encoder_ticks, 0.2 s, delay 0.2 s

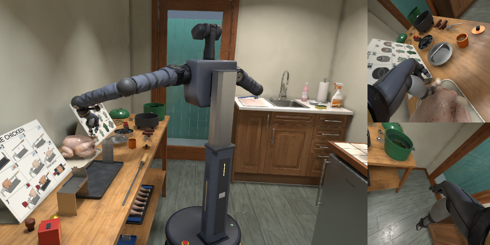R joints 20 65 -8 120 61 -78 21, 491 -350 259, 0 0 -100, 99 17 0, 96, tips 15 -12 123, 21 106 124, 4 106 125, -13 107 122, -28 104 102. L joints 108 111 -126 71 129 -70 -96, 258 650 125, 0 0 -100, -71 70 0, 17, tips 15 -24 125, 15 -68 125, 6 -43 73, -10 -41 65, -22 -39 59. Torso joints 817. Base. Camera -1261 950 613, 82 -50 -27, -51 -86 4
2273,2785,1956,3408,2742,1159,2292,96,15,-12,123,21,106,124,4,106,125,-13,107,122,-28,104,102,3282,3314,619,2859,3517,1253,952,17,15,-24,125,15,-68,125,6,-43,73,-10,-41,65,-22,-39,59,817,0,0,2048

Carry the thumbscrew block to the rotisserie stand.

2275,2785,1954,3408,2742,1158,2292,96,15,-12,123,21,106,124,4,106,125,-13,107,122,-28,104,102,3248,3328,713,2887,3486,1209,1000,16,15,-25,125,14,-68,125,6,-44,74,-10,-40,66,-22,-39,59,817,0,0,2048
